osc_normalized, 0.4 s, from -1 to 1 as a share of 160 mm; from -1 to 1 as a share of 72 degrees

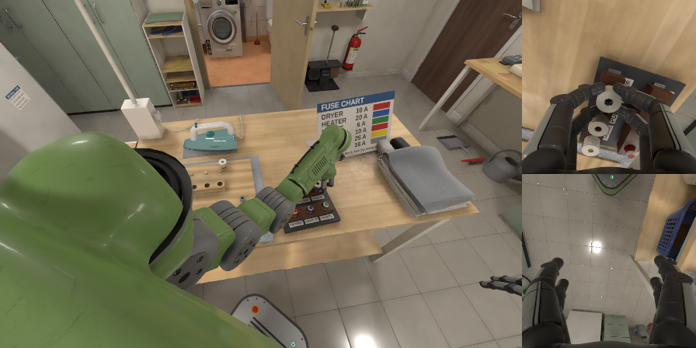R 468 -414 205, 0 1 -100, 58 81 1, 126, tips 18 -74 147, 18 74 147, -18 74 147, -18 -74 147. L 617 147 68, 0 0 -100, -41 -91 0, 10, tips 19 13 145, 18 -13 145, -18 -15 145, -18 14 145. Base. Head 37 53. Camera 94 43 770, 48 37 -80, 60 -80 0

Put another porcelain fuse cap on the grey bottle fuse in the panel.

[0.000, 0.000, 0.000, 0.000, 0.000, 0.000, -1.00, 0.000, 0.000, 0.000, 0.000, 0.000, 0.000, 0.000, 0.000, 0.000, 0.000, 0.000, 0.000, -0.002, -0.003, 0.000, 0.001, 0.002, -0.103, 1.00, 0.000, 0.000, 0.000, 0.000, 0.000, 0.000, 0.000, 0.000, 0.000, 0.000, 0.000, -0.003, 0.000, 0.000, 0.000, 0.000, 0.000]
